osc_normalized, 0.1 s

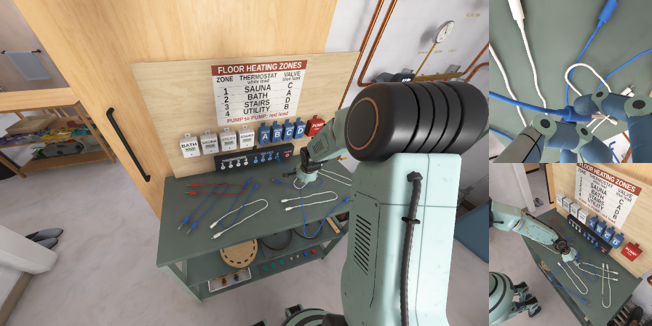R 481 -230 103, 31 -25 -92, 72 -57 40, 21, tips 0 28 100, 14 5 134, -12 4 134. Base. Camera 53 186 685, 72 -21 -66, -29 -96 0

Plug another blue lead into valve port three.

[0.090, 0.069, 0.007, 0.004, 0.005, 0.114, 0.92, 0.000, 0.000, 0.000, 0.000, 0.000, 0.000, 0.000, 0.000, 0.000, 0.000, 0.000, 0.000]
